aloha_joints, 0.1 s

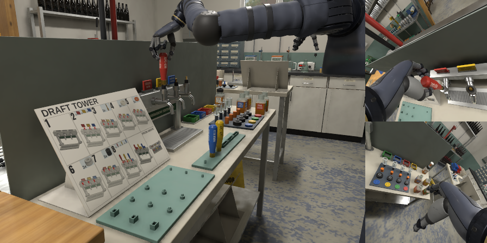R joints 111 94 -89 129 -99 78 -144, 420 -379 1226, 0 0 -100, 100 0 0, 96, tips 15 -12 123, 21 106 124, 4 106 125, -13 107 122, -28 104 102. L joints 77 51 -59 91 43 -104 75, 615 385 1196, 1 0 -100, -63 -77 -1, 29, tips 16 -26 124, 24 -69 125, 6 -69 126, -10 -40 66, -21 -39 60. Torso joints 823. Base. Camera -282 1060 1233, 73 -63 -26, -65 -76 0
[1.342, 0.887, -1.028, 1.587, 0.747, -1.815, 1.311, 0.30, 0.016, -0.026, 0.124, 0.024, -0.069, 0.125, 0.006, -0.069, 0.126, -0.010, -0.040, 0.066, -0.021, -0.039, 0.060, 1.937, 1.636, -1.558, 2.246, -1.726, 1.353, -2.515, 1.00, 0.015, -0.012, 0.123, 0.021, 0.106, 0.124, 0.004, 0.106, 0.125, -0.013, 0.107, 0.122, -0.028, 0.104, 0.102, 0.823, 0.000, 0.000, 0.000]

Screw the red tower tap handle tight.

[1.362, 0.798, -1.038, 1.500, 0.678, -1.983, 1.505, 0.27, 0.015, -0.030, 0.124, 0.024, -0.071, 0.125, 0.006, -0.069, 0.125, -0.010, -0.041, 0.066, -0.021, -0.039, 0.060, 1.938, 1.637, -1.557, 2.249, -1.725, 1.355, -2.513, 1.00, 0.015, -0.012, 0.123, 0.021, 0.106, 0.124, 0.004, 0.106, 0.125, -0.013, 0.107, 0.122, -0.028, 0.104, 0.102, 0.823, 0.000, 0.000, 0.000]
